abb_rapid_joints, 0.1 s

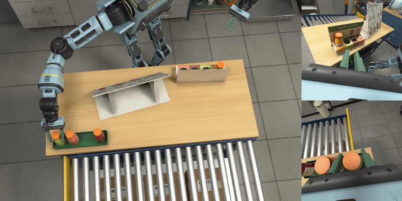R joints 147 109 -125 62 -93 47 -14, 304 -883 117, 56 -37 -74, -54 -84 1, 55. L joints 78 76 -64 113 -44 50 -65, 441 234 219, 18 -87 -46, -98 -18 -2, 16. Torso joints 475. Base. Camera 967 -844 1897, -27 25 -93, 65 76 2
T_ROB_R: MoveAbsJ [147.3,108.7,-124.5,61.5,-93.3,46.7,-14.2], vmax, fine, tool0;
T_ROB_R: g_MoveTo 55.2;
T_ROB_L: MoveAbsJ [77.8,76.0,-63.8,112.7,-44.2,50.1,-65.4], vmax, fine, tool0;
T_ROB_L: g_MoveTo 16.2;
Set_torso [475.5];
Set_base [0.0,0.0,0.0];

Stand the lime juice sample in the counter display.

T_ROB_R: g_MoveTo 15.2;
Set_base [0.1,0.0,0.0];
